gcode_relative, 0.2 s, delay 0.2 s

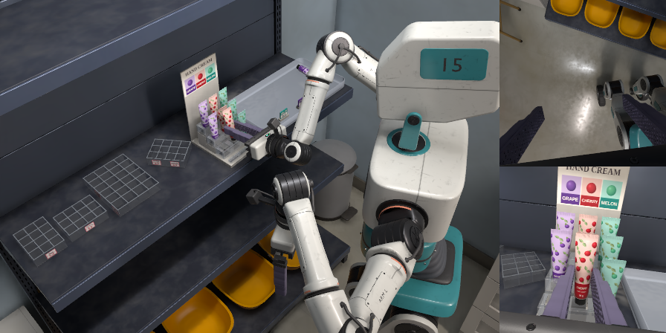R 579 -106 1089, 91 -39 -17, -40 -92 -4, 27. L 269 331 1106, 0 0 -100, 0 -100 0, 128. Base. Camera 94 974 2079, 27 -66 -70, -94 -33 -4

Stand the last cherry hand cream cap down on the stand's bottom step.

T1 G91 G1 X1.4 Y-0.5 Z-6.2 A-0.6 B-1.4 C0.0 S16.8
